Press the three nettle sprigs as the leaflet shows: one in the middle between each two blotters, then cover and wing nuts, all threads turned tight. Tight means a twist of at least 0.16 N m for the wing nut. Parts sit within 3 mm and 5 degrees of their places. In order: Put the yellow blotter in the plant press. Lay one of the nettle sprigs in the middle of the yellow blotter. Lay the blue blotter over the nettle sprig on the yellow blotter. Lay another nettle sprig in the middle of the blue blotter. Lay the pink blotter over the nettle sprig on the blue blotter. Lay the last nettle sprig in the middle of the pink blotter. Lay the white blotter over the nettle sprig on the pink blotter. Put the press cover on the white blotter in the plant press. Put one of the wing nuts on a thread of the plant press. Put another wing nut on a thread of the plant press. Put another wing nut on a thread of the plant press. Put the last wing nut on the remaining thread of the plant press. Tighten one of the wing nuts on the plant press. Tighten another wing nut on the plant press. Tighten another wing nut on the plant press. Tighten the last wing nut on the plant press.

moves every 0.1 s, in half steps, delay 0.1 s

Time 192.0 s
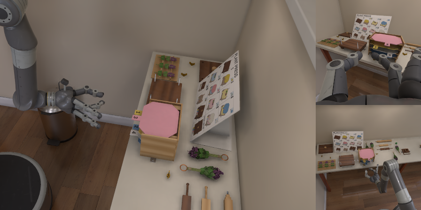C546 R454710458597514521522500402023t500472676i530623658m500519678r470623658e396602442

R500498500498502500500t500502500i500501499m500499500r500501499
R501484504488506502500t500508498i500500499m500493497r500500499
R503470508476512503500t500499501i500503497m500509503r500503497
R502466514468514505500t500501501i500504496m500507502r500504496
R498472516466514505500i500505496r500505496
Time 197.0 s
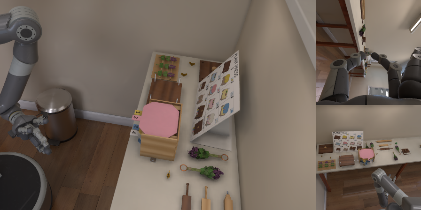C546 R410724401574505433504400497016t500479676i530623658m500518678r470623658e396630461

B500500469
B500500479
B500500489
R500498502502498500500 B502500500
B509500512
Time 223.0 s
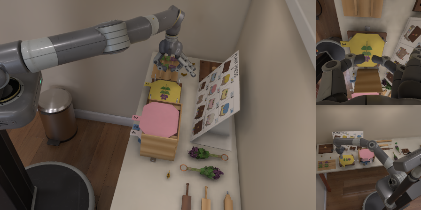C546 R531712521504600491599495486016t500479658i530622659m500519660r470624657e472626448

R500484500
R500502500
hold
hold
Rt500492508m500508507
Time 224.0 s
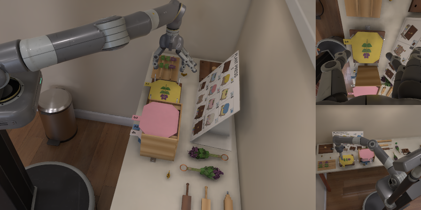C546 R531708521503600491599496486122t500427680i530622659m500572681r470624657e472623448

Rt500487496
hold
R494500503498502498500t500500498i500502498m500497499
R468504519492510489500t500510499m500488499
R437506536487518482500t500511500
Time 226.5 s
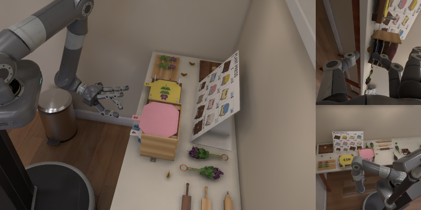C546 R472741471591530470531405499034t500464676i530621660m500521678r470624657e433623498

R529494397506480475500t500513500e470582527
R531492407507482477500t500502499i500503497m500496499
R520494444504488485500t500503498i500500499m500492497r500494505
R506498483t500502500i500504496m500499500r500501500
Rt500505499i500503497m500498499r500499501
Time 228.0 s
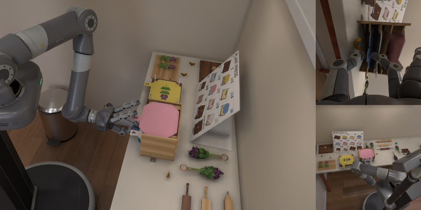C546 R493741448598514486513401498015t500479676i530624657m500518678r470624657e435642499

hold
hold
Rt500504500m500496500
Rm500495500
Rt500505500m500495500
Rt500505500m500495500
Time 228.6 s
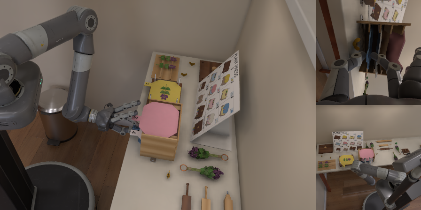C546 R493740448598514486513401498009t500482676i530625657m500515678r470624657e436642498

Rt500505500m500495500
Rt500505500m500495500
Rt500501500m500498500
Rt500507497i500497503m500487494r500497503
Rt500515492i500493506m500475486r500493506
Rt500521488m500467480
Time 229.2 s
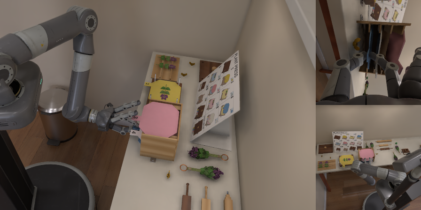C546 R493740448598514486513401498001t500486676i530624657m500511678r470624657e436642498

Ri500492506r500492506
Rt500521490i500492506m500468482r500492506
R496500501t500520490i500492506r500492506
R478498503i500492505r500492505
R456496506500500498500i500492505r500492505
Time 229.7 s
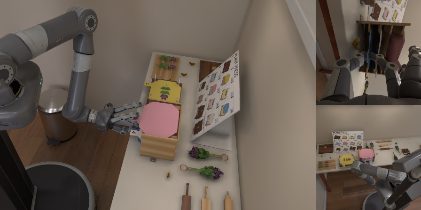C546 R493740448598513486513401498000t500488675i530614666m500509677r470615665e435642499

R441490509499500496500i500492505r500492505
R433484510499500496500i500492505r500492505e448504530
R427478511499502494500i500492504m500469482r500492505e440504529
R421472512499502492500e424502533
R417470512499500492500e420500532
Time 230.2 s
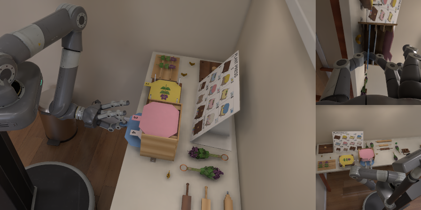C546 R477737450599510486510401498000t500488675i530601674m500509677r470601673e422644506

R415474511499500492500i500496502e417502528
R409482511e415500525
R401490517e410496521
R407490530e417488516
R424482544e438470507
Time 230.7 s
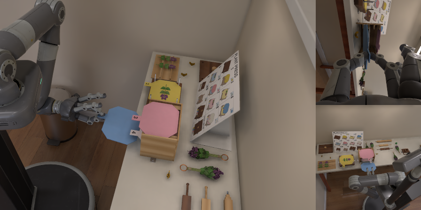C546 R452731454599506486506400499000t500489674i530595676m500509677r470598675e398643514

R465470566500502498500e476444500
R503458587499502496500e507426493
R520454594e525420488
R522454594500500498500e522428485
R524456594499498496500e522436485
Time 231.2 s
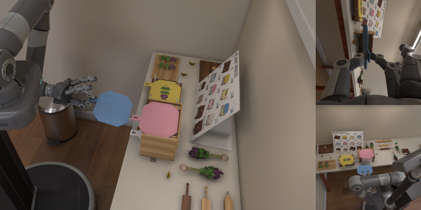C546 R444722473599504485504400499000t500489674i530595677m500509677r470598675e394626513

R530460593499498496500e524450482
R544468591e534462483
R555476587e542474484
R565486581e552490484
R574496574e558500483
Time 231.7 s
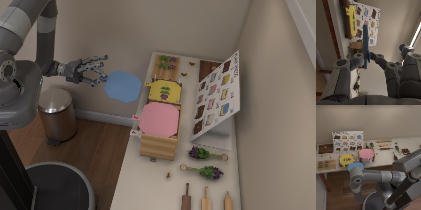C546 R454712499599503485503400500000t500489674i530595677m500509677r470598675e403613508

R583502567e566506480
R587508558500498502500
R593516541
R598522522501496504500m500468481e577524471
R602528503e582524464
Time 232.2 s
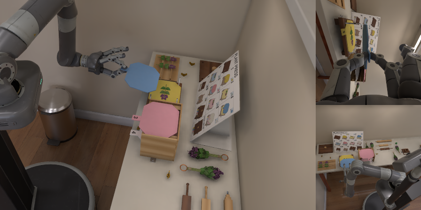C546 R477712516599503484503400500000t500489674i530595677m500509677r470598675e420615503

R596530490
R557520490
R516508496
R498502498502498502500
hold
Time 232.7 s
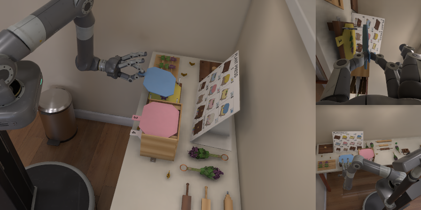C546 R496718516599504485504400500000t500489674i530594677m500509677r470598675e433620497

R504504497
R518514497
R534526495
R540532494
R533534493e523532491
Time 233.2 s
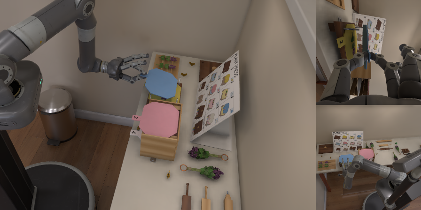C546 R498720516599505486505400499000t500489674i530594677m500509677r470598675e436623496

R518536495e516536496
R506540499e506536501
R498536500501498504500e504530501
R494532501501498506500
R496530499501500506500
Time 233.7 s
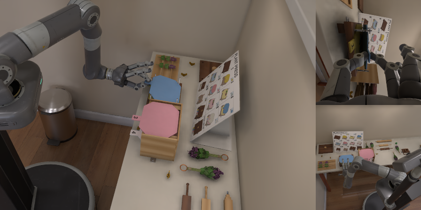C546 R504730515599505486505400499000t500489674i530594677m500509677r470598675e439632495

R496528501501500508500
R496526501
R498520498
R500510500
hold
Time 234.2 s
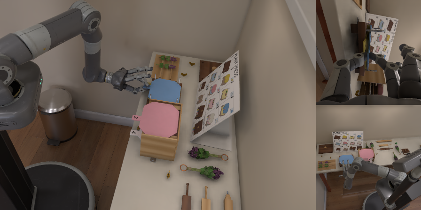C546 R503738515598510486510401498000t500488675i530594677m500509677r470598675e440637495

hold
hold
Rt500510496m500483492
Rt500501500m500499500
Rt500499500m500501500
Rt500497500m500502500
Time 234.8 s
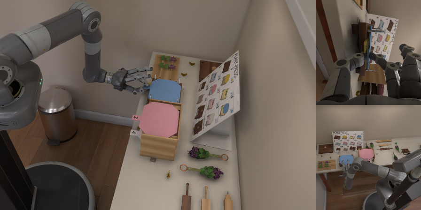C546 R503739515598510486510401498000t500487675i530594677m500510678r470598675e440637495

Rt500497499m500503499
Rt500495500i500509496m500505500r500507496
Rt500495500i500517491m500506500r500515491
Ri500518489r500520487
Ri500514490r500518487
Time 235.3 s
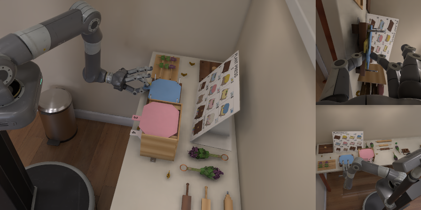C546 R503739515598511486510401498010t500482675i530602673m500515678r470604672e440637495

Ri500512491
R488500502i500512491r500507494
R468498505i500509493r500504496
R453492507r500503497e482492513
R449484508501500504500
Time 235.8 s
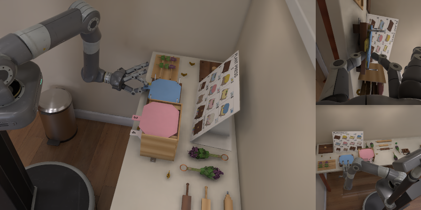C546 R501739515598511486511401498014t500480675i530622660m500518678r470622659e438637497

R456460504502500512500i500503497
R464426503503502522500
R470404504504502528500e524368446
R474398504505502532500e524366430
R476400502503502532500e517370421
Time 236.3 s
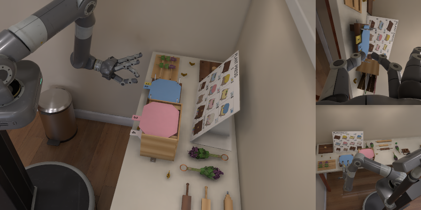C546 R488724517596525487525403496015t500480675i530622659m500518678r470624657e438615492

R474398504504500530500e508378414
R480422501503500524500e502412431
R492462499
R500492502
hold
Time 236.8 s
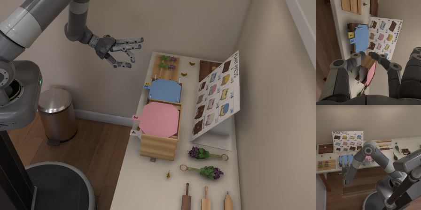C546 R482703518588547488546412494015t500480675i530622659m500518678r470624657e440589474

hold
Rt500497502m500503502
Rt500480507m500521506
Rt500458508m500546507
Rt500439502m500557501
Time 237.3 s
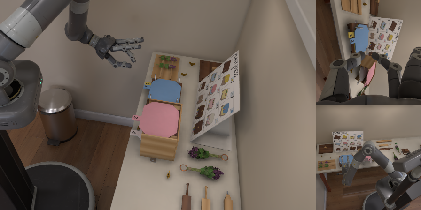C546 R482703518588547488546412494023t500476677i530622659m500523680r470624657e440589474

Rt500445496m500554494
Rt500464493
Rt500479493
Rt500488495
Rt500493497
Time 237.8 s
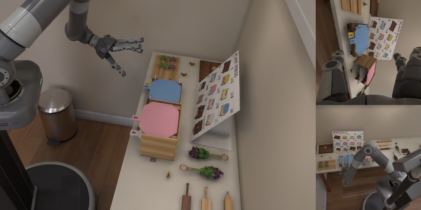C546 R482703518588547488546412494152t500413678i530622659m500589679r470624657e440589474

Rt500497499 B500500504
B500500514
B500500529
R498500502t500501500 B500500544
R496500503 B500500556
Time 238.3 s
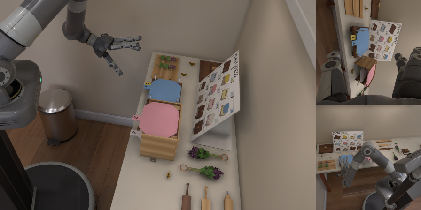C546 R479703521588547490547412495152t500406676i530622659m500590678r470624657e438589477

B500500564
R498498500 B500500568
B500500569
B500500567
B500500561
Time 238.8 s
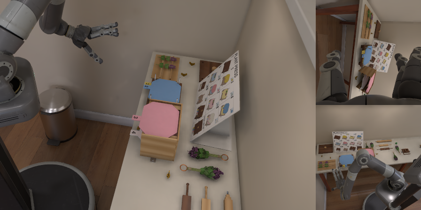C546 R448703547587547513546412507152t500408676i530622659m500590678r470624657e420589493

B500500551
B500500539
R504500499 B500500525
B501500510
R504500497 B509500502
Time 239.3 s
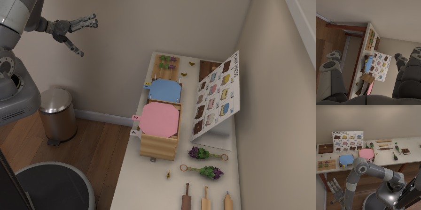C546 R424703559584547528544412515152t500407676i530622659m500590678r470624657e406589501

B524500503
B539500506
B548500507
B550500508
B545500508
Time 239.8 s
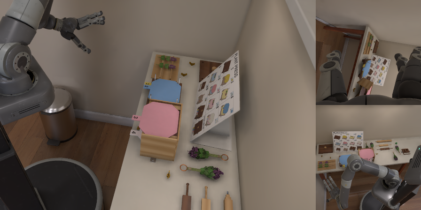C546 R434703569583547530544412516152t500407676i530622659m500590678r470624657e417589511

B534500507
B519500504
hold
hold
hold
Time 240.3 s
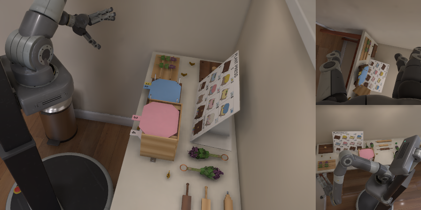C546 R443703580582547531544412517152t500407676i530622659m500590678r470624657e427589521

hold
hold
hold
R500500500
hold
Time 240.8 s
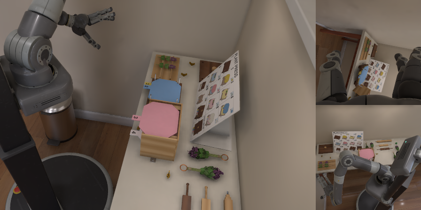C546 R443703579583547532544412517152t500407676i530622659m500590678r470624657e427589521

hold
hold
R523480503508514501500t500508500i500502498m500491500
R545460505516526502500t500512500m500488500
R552458507519530503500t500512500m500488500
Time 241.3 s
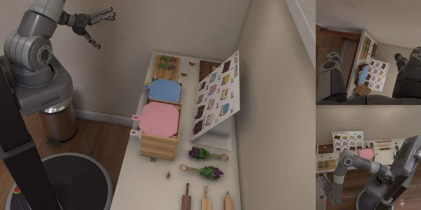C546 R443703579583547531544412515152t500408676i530622659m500590678r470624657e427588520

R552464507519530503500t500509499m500489499
R550468509521530503500t500508500m500489500
R550474507521530503500t500507500m500489500e511498494
R550480507521528503500t500507500m500488500e516504498
R548486507521528505500t500507499m500488500
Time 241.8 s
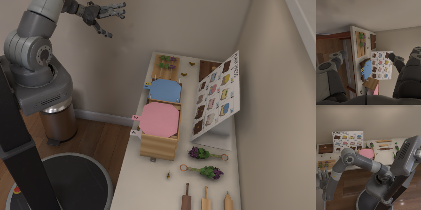C546 R458692581588545514547413485124t500423676i530621660m500570678r470624657e429585517

R546492509521528505500t500507499m500488500
R546496509521526507500t500508500m500488500
R548502509521526507500t500508500m500488500
R548504507523526507500t500509500m500488494
R544508510524526509500t500510500m500488489
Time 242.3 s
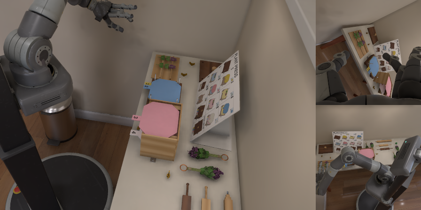C546 R473690583587549499543423453094t500434676i530621660m500551678r470624657e433587517

R546512509522526511500t500510500m500487483
R546516509522524511500t500510500m500489487
R546518509524524511500t500509499m500489492e532520497
R544522510524524513500t500511493m500490498
R544526510522524513500t500512488m500487499
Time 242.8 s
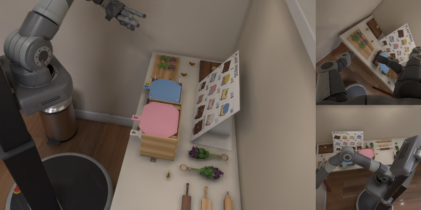C546 R485694586580559489534440427061t500447676i530621660m500532661r470624657e440591517

R546526509522524513500t500512484m500490500
R544530510522522515500t500513487m500495500
R544532510522522515500t500510492m500497500
R546534507520524515500t500508497
R546534509521524517500t500506500
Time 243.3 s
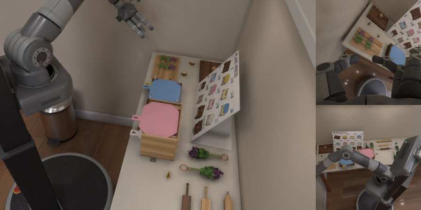C546 R497703589568572485521462410030t500467658i530621660m500520660r470624657e448598517

R546536509521522517500t500505501
R544536510521522519500t500507500
R544536510521522519500t500506500
R548536509519522519500t500505500
R548538509519522521500t500499500
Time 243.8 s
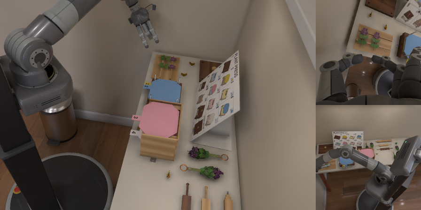C546 R509713592551585486503482402020t500475658i530621660m500519660r470624657e458608515

R548536509519522521500t500502499i500502498m500496498r500498502
R546534507517520520500t500503500i500503497m500500501r500501500
R527520504510512513500t500503499i500502498m500497499r500499501
R508506501t500502500i500504496m500502501r500501500
Ri500505496
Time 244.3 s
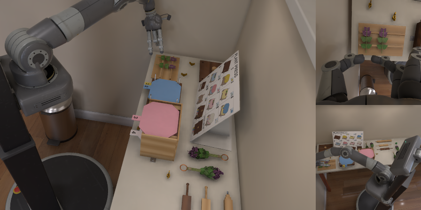C546 R521722594534594491487495401016t500478658i530621661m500517660r470625657e467621513

hold
R502506500
R502538500
R504574501
R506588501500502500500
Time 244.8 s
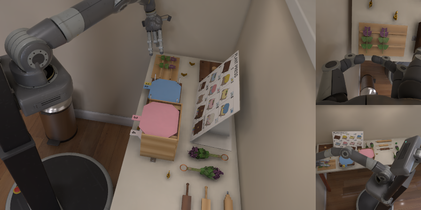C546 R521723594533594492487496401016t500479658i530625657m500518660r470624657e467624514

R504582501
R502558500
R502538500
R502530500
R500528500
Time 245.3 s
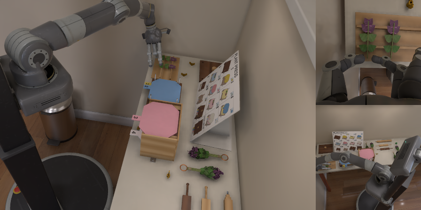C546 R522744594533594491486495401017t500479658i530625657m500518660r470625657e466638517

R498516500
hold
R500498500
hold
Rt500504500m500496500
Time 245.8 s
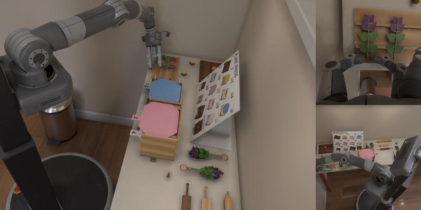C546 R522748594533594491486496401017t500479658i530625657m500518660r470625657e466641517

Rt500505500m500495500
Rt500505500m500495500
Rt500504500m500495500
Rt500504500m500495500
Rm500495500
Rt500504500m500495500
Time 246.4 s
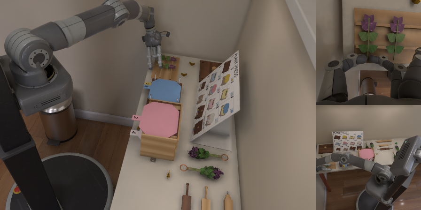C546 R522748594533594491486496401004t500484658i530625657m500512660r470625657e466641517

Rt500504500
Rt500504500
Rt500500499i500499500
R500498500t500502498i500496503m500495497r500496503
R500492500t500502498i500493506m500494497r500493506
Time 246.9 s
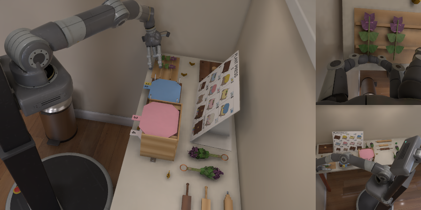C546 R522748594533594491486496401000t500488658i530625657m500508661r470625657e466641517

R500486500i500492506r500493506
R500484500i500492506r500492506
R500482498i500492506r500492506
R500466498i500492505r500492506
R502446500i500492505r500492505
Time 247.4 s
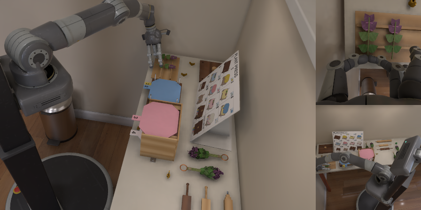C546 R522745594533594491486496401000t500488658i530614665m500507660r470615665e466638517

R502434500i500492505r500492505
R500430500i500494504r500492504
R498428500i500495503r500493504
R503430495500498500500i500495503
R525442480499484504500
